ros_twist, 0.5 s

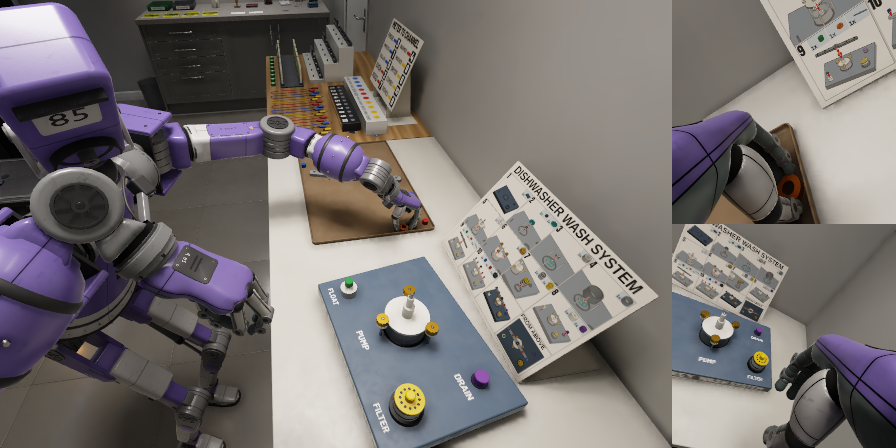R 420 -239 332, 0 0 -100, 100 0 0, 39, tips 15 20 125, 24 74 126, 6 74 126, -10 40 66. L 705 325 19, 0 0 -100, -91 -41 0, 24, tips 15 -24 125, 24 -62 126, 7 -63 125, -10 -41 63. Base. Camera 583 -484 730, -8 74 -66, 99 10 -1

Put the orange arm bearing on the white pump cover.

right_twist: {linear: {x: 0.000, y: 0.000, z: 0.000}, angular: {x: 0.00, y: 0.00, z: 0.00}}
right_gripper: {position: 0.040}
right_thumb: {thumb_x: 0.000, thumb_y: 0.000, thumb_z: 0.000}
right_index: {index_x: 0.000, index_y: 0.000, index_z: 0.000}
right_middle: {middle_x: 0.000, middle_y: 0.000, middle_z: 0.000}
right_ring: {ring_x: 0.000, ring_y: 0.000, ring_z: 0.000}
left_twist: {linear: {x: -0.003, y: -0.078, z: 0.086}, angular: {x: -0.01, y: 0.00, z: -0.14}}
left_gripper: {position: 0.009}
left_thumb: {thumb_x: 0.000, thumb_y: 0.000, thumb_z: 0.000}
left_index: {index_x: -0.001, index_y: 0.004, index_z: -0.002}
left_middle: {middle_x: -0.002, middle_y: 0.002, middle_z: -0.001}
left_ring: {ring_x: 0.000, ring_y: -0.002, ring_z: -0.006}
cmd_vel: {linear: {x: 0.000, y: 0.000}, angular: {z: 0.000}}
